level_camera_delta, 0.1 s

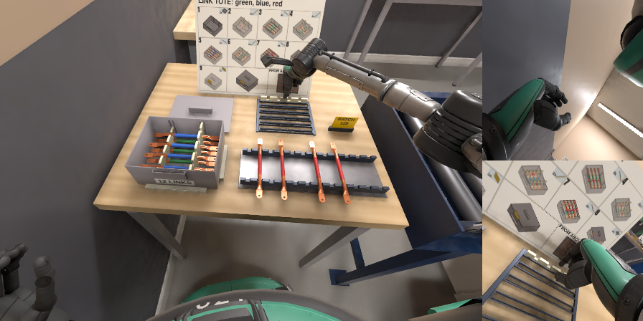R 160 435 616, 0 100 7, 5 -7 100, 4, tips 15 33 124, 15 61 126, 7 43 75, -10 40 66, -21 39 59. L -269 289 47, 33 -61 72, 89 46 -2, 21, tips 15 -29 124, 21 -64 126, 4 -65 125, -12 -65 122, -28 -67 110. Base. Head -10 49. Camera 481, 1 81 59, 100 -1 0

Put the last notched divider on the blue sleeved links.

R500500500500500500501t500500500i499500500m500500500r500500500l500500500 L500500500t500500500l500500500
